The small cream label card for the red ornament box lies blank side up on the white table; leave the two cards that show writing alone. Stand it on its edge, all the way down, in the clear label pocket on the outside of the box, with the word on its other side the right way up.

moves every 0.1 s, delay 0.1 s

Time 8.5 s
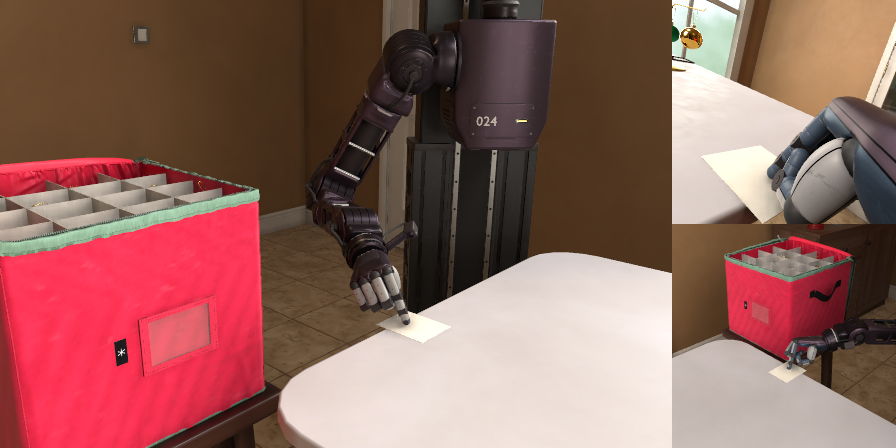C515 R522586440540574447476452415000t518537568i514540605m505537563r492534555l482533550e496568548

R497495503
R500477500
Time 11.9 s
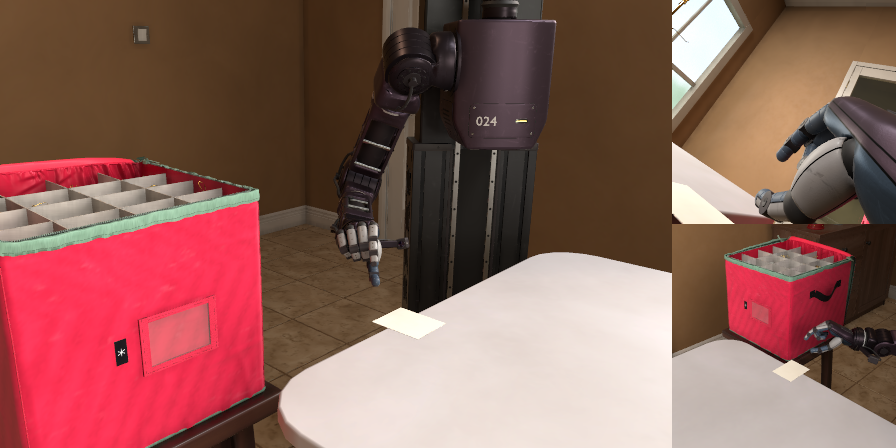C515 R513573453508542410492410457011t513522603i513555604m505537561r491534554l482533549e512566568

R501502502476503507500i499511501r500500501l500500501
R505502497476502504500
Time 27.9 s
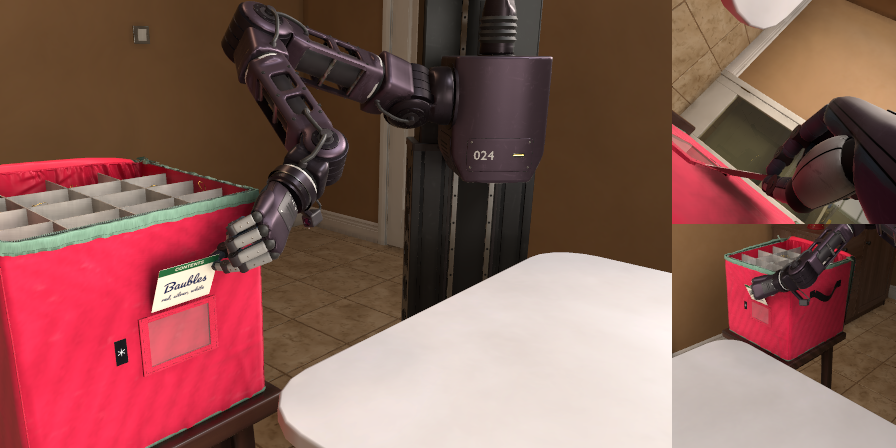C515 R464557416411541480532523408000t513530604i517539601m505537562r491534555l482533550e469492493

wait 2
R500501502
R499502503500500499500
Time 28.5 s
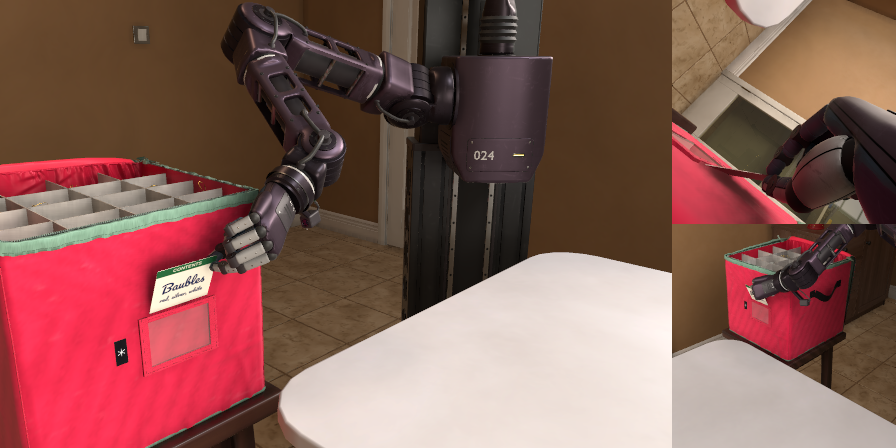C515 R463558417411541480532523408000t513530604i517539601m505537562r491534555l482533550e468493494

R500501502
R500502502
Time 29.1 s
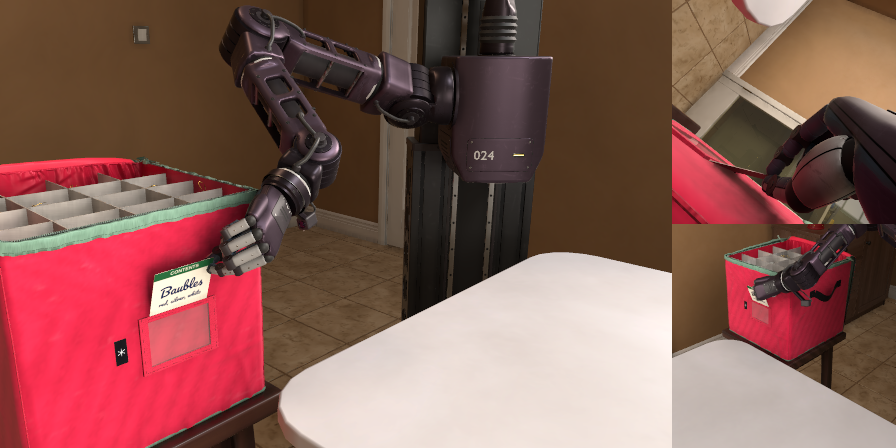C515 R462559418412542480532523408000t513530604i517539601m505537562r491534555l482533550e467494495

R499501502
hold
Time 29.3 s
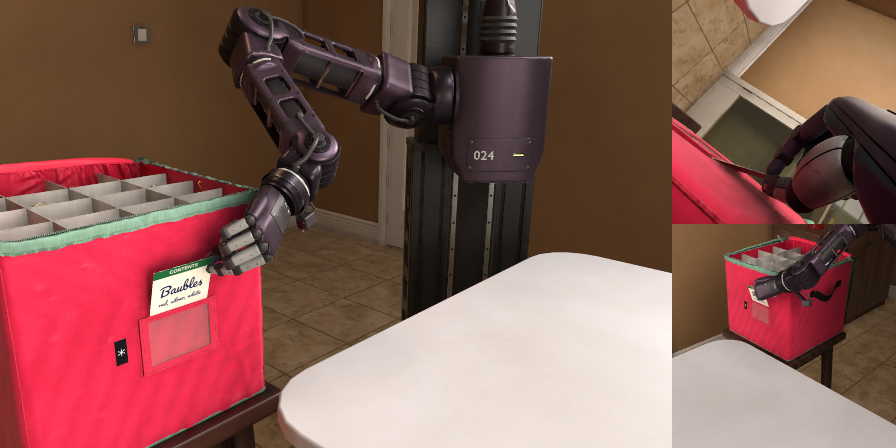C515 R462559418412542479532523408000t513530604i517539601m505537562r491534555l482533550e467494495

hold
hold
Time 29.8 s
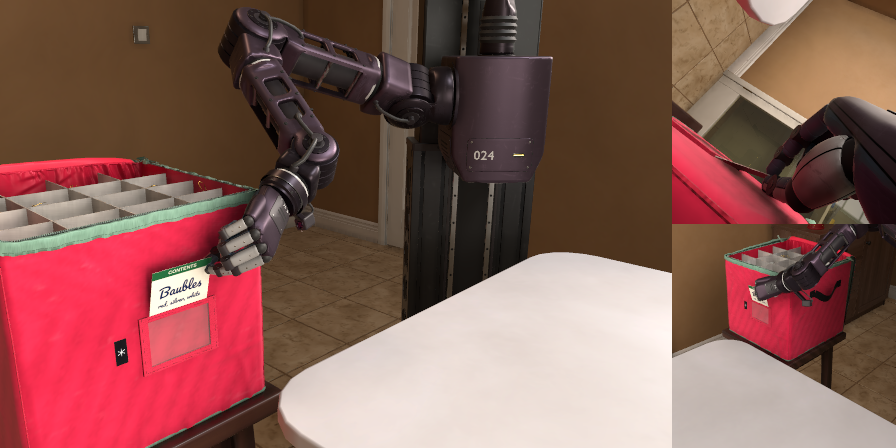C515 R461559418412542480532523408000t513530604i517540602m505537562r491534555l482533550e467494496

Ri499502500
Rt501500500
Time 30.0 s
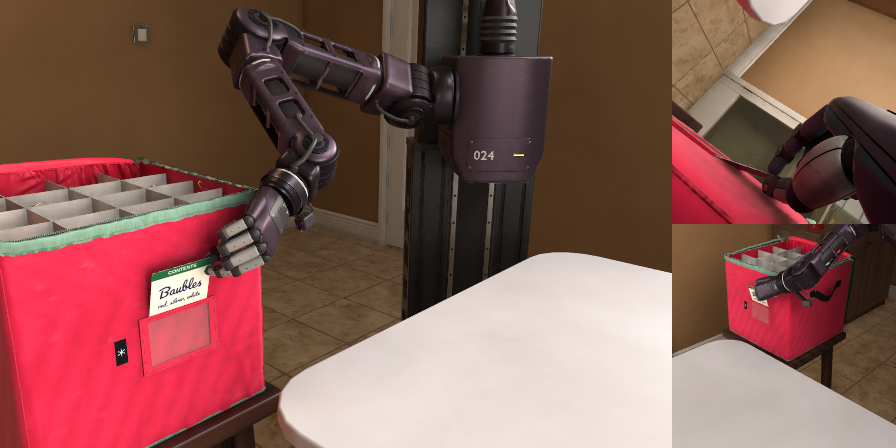C515 R461559418412542480532523408000t512530604i516542602m505537562r491534555l482533550e467494496

Ri500503501
Ri500503501
Ri500503501
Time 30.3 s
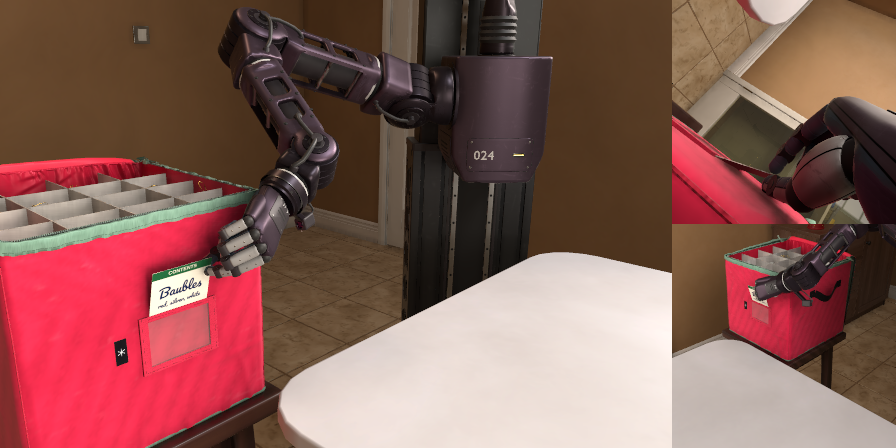C515 R461559419412542480532523408000t513530604i516544602m505537562r491534555l482533550e467494496

Ri500503501
Ri500503500
Ri500503500
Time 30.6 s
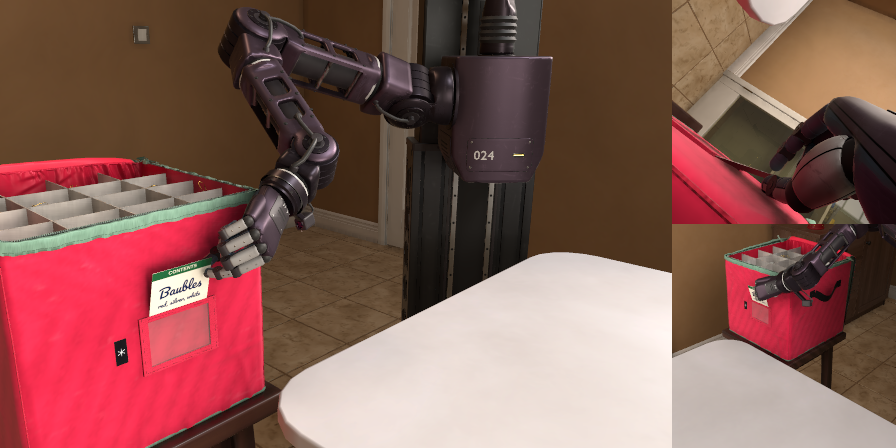C515 R461559418412542480532523408000t513530604i516547604m505537562r491534555l482533550e467494496

Ri500503500
Ri500504501
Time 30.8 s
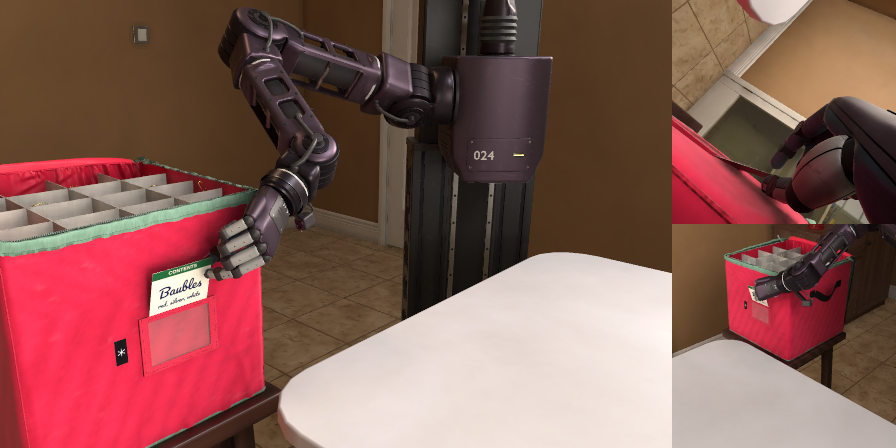C515 R461559418412542480532523408001t513530604i516549603m505537562r491534555l482533550e467494496

R502499501i500504501
R504498503i500504501
R506496505i500504501
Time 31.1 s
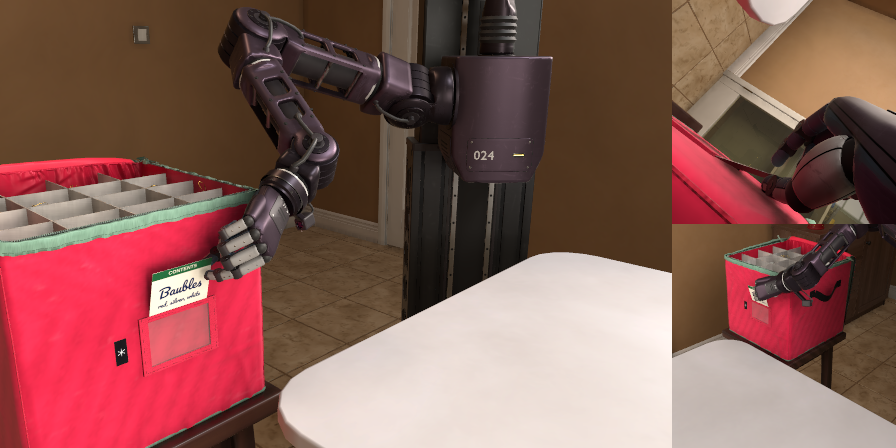C515 R462559419412542480532523408002t513530604i516552604m505537562r491534555l482533550e467494496

R508495507i500504501
R511495505
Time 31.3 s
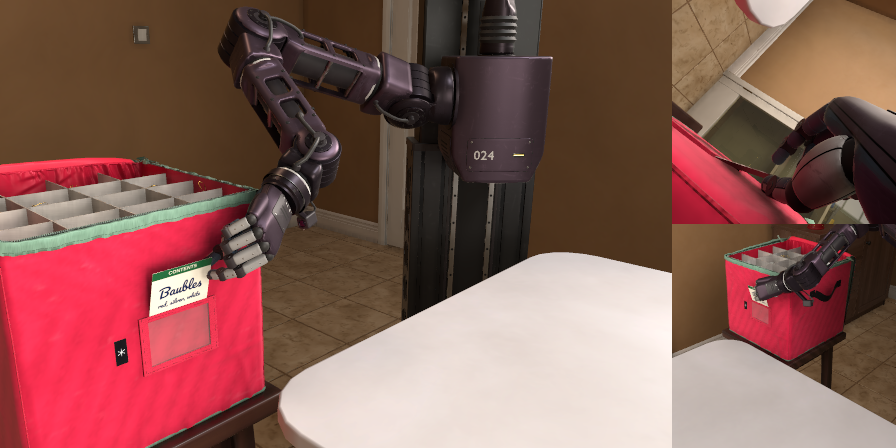C515 R463559419412542479532523408003t513530604i516554605m505537562r491534555l482533550e466494496

R514495501i501503500
R513496498i501503500
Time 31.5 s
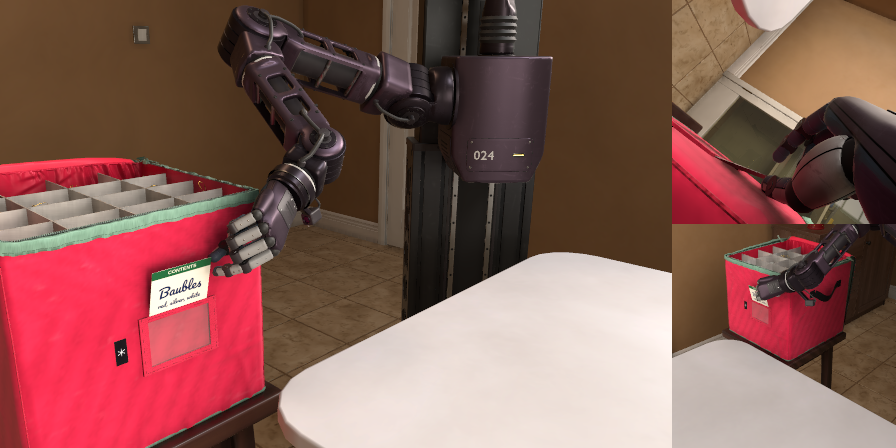C515 R464558420412542479532523408004t513530604i516556605m505537562r491534555l482533550e466493496

R511498496i501503500
R507499497i501504500
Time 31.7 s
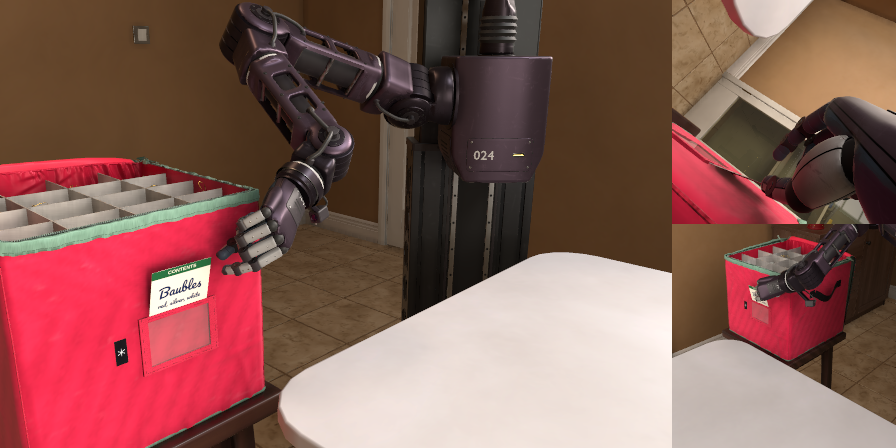C515 R467557420412542480532523408005t513530604i517558605m505537562r491534555l482533550e468492495

Ri501504500
Ri501504500
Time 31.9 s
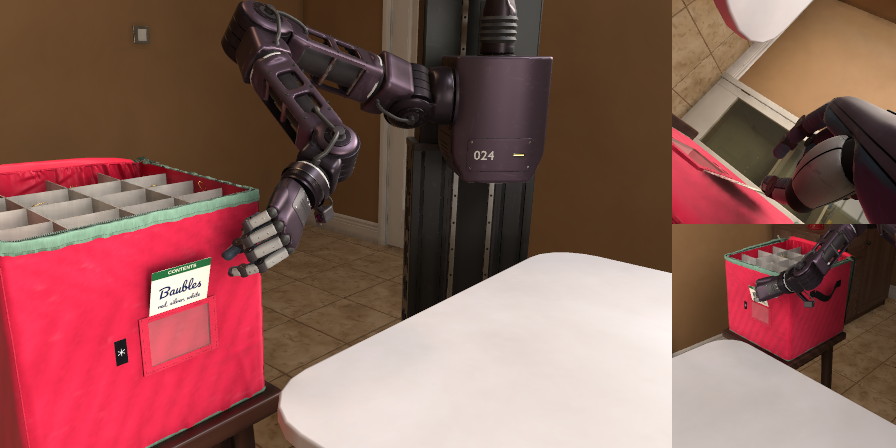C515 R468557419412542480532523408006t513530604i517560605m505537562r491534555l482533550e469492493

Ri500504500
hold
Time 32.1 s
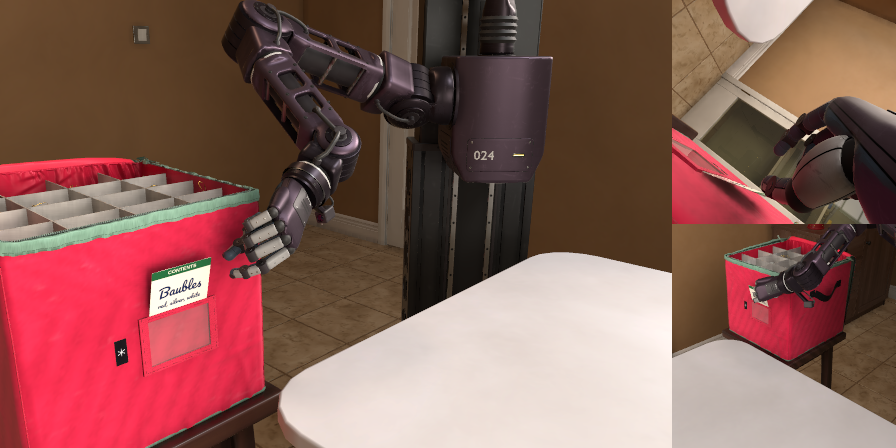C515 R468557419412542480532523408008t513530604i518563605m505537562r491534555l482533550e469492493

hold
R499500498
R496501496
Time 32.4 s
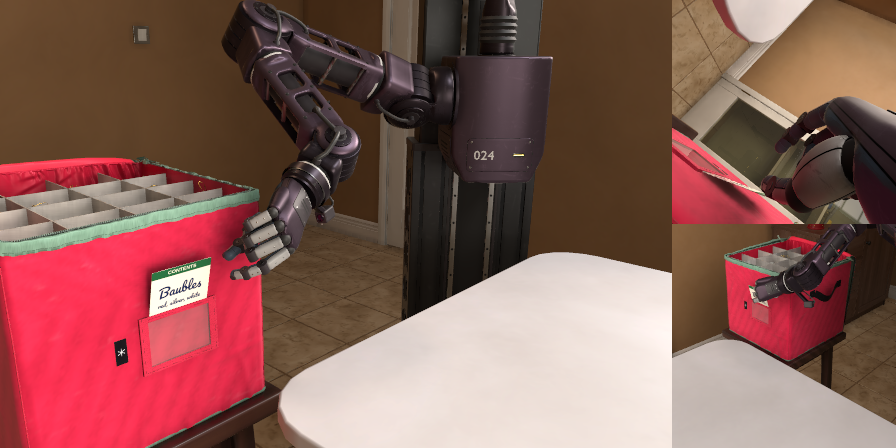C515 R468557419412542480532523408009t513530604i518565605m505537562r491534555l482533550e469492493

R492503491
R489505488
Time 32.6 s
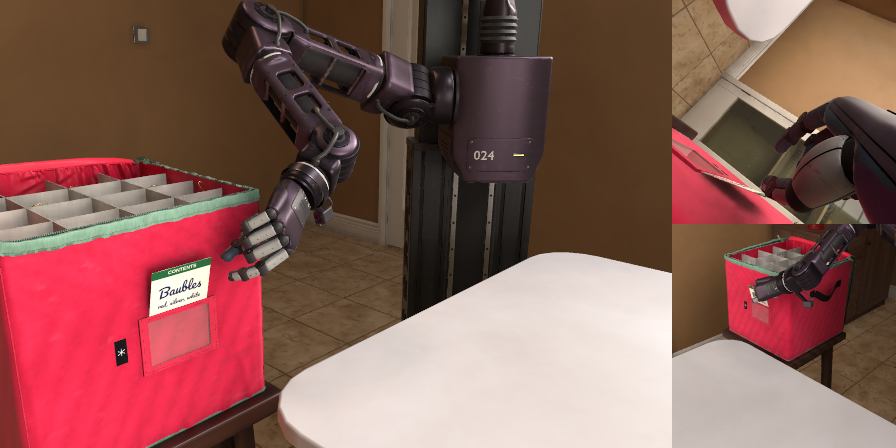C515 R468557418411542480532523408009t513530604i517565605m505537562r491534555l482533550e469492493

R489505489
R491504494
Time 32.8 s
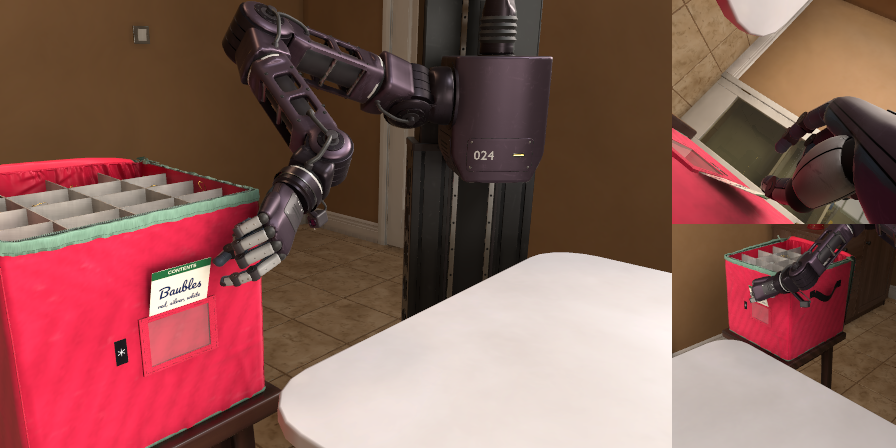C515 R465558416411542480532523408009t513530604i517565605m505537562r491534555l482533550e469492492

R493502500
R494501504
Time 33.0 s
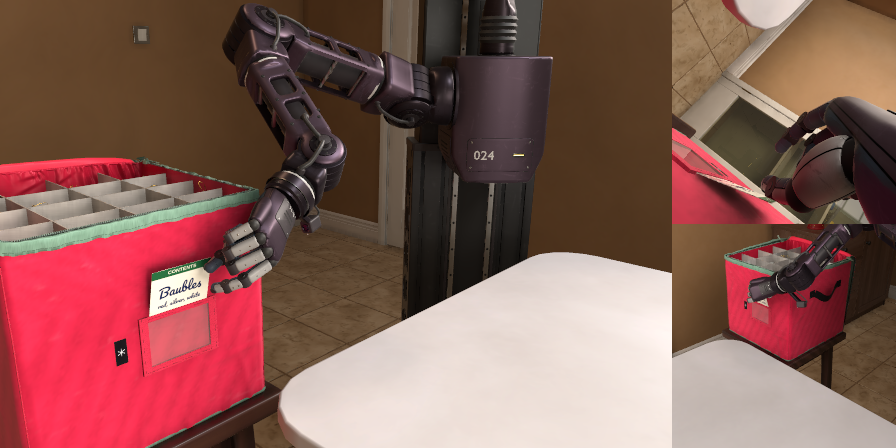C515 R463559414411542480532523408009t513530604i517565605m505537562r491534555l482533550e469493491

R495500505
R496500504
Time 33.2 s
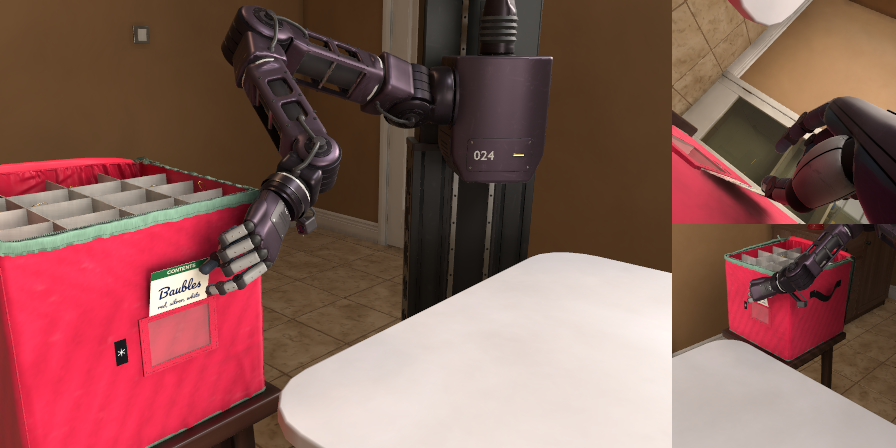C515 R462560415412542480532523408009t513530604i517565605m505537562r491534555l482533550e468494492

hold
hold
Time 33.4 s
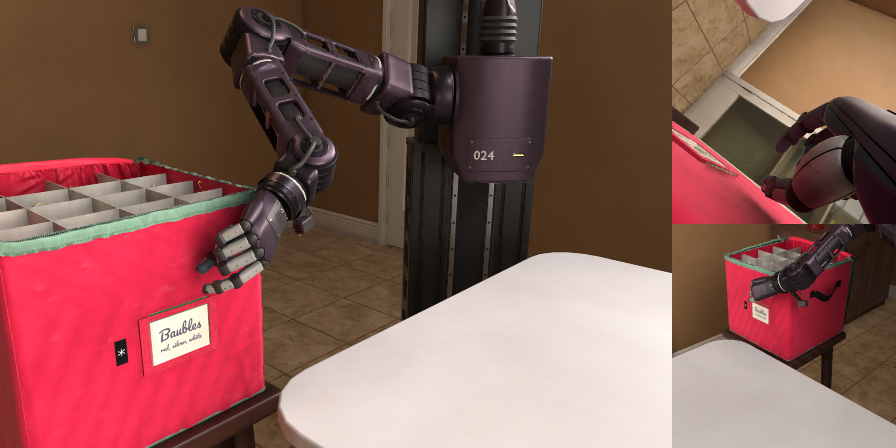C515 R461560416412542480532523408009t513530604i517565605m505537562r491534555l482533550e468494493

hold
R506499499t499485500i495500500
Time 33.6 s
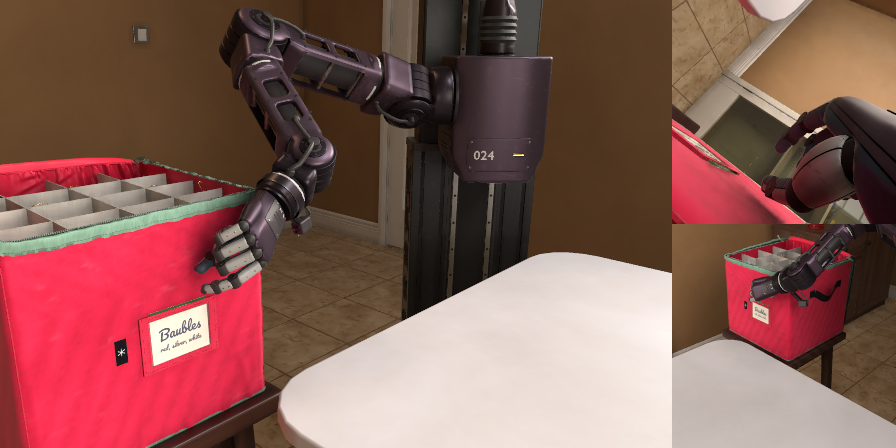C515 R460560416412542480532523408009t513530604i517565605m505537562r491534555l482533550e468494494

R514498496t499479500i496504500
R526496494i496504500
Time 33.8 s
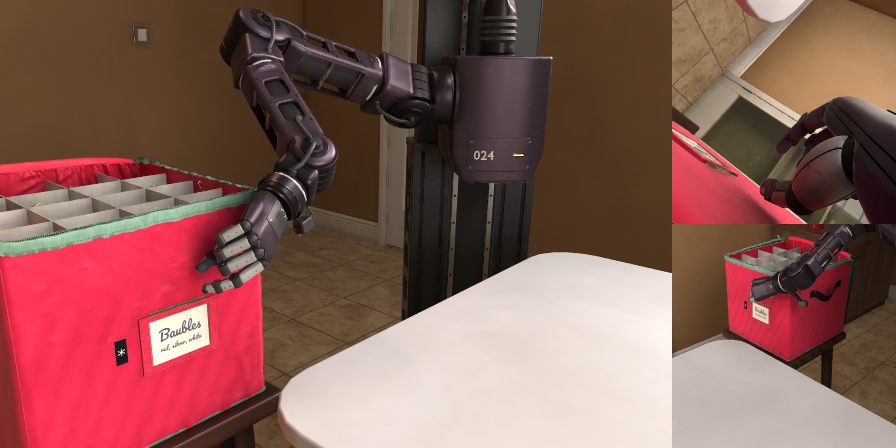C515 R462560415412542480532523408015t513523604i515566605m505537562r491534555l482533550e468494493

R536494494t500490500
R542493498
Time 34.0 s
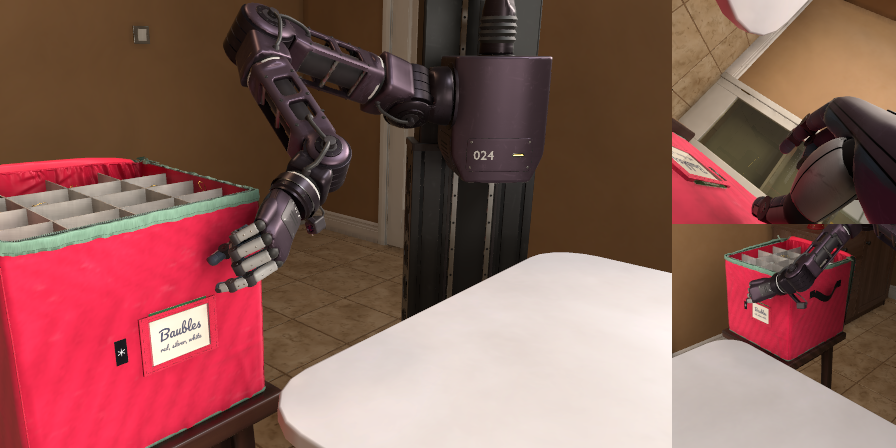C515 R467559414412542480532523408029t512511604i513569605m505537562r491534555l482533550e470493490

R542492503
R533493505
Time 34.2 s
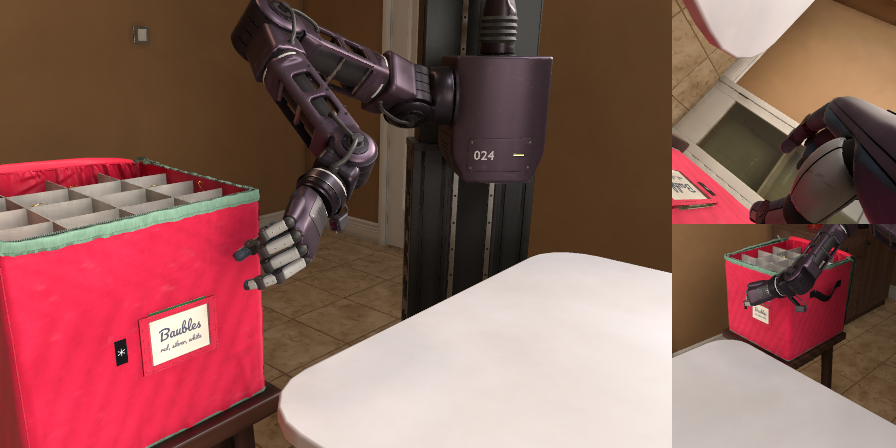C515 R476558414411542480532523408031t513509604i513569605m505537562r491534555l482533550e474491486

R521495504
R510498502
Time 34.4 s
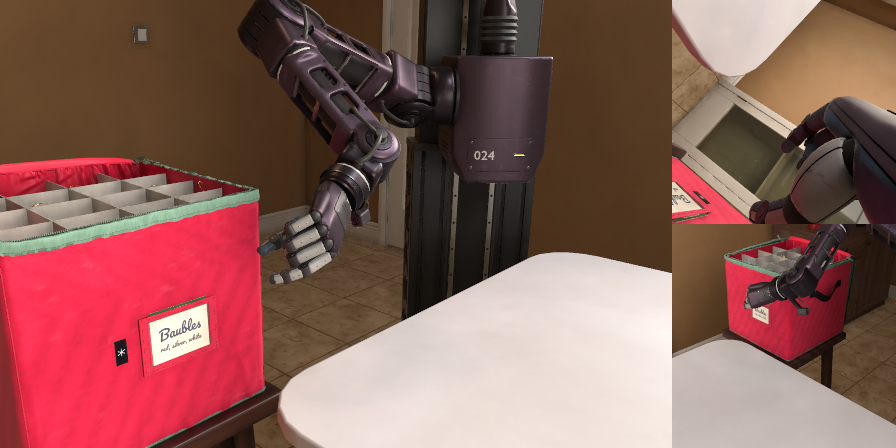C515 R482557415412542479532523408031t513509604i513569605m505537562r491534555l482533550e477489483

R504499501
hold
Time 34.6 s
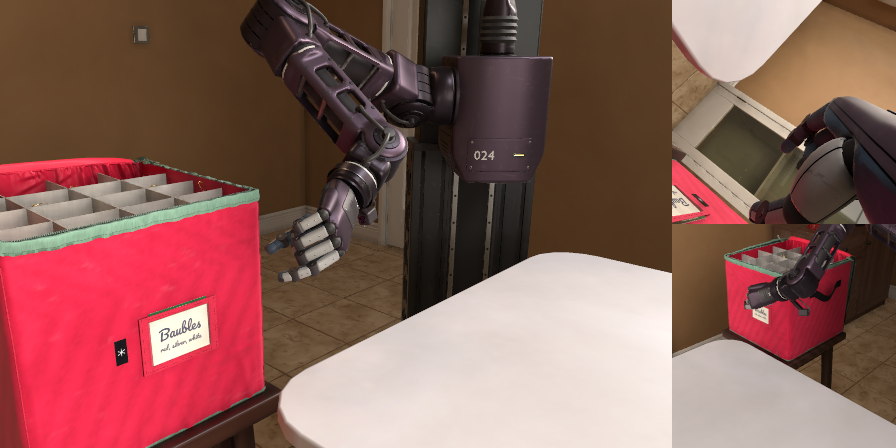C515 R483556415411542480532523408031t513509604i513569605m505537562r491534555l482533550e478488482

R501499500
hold
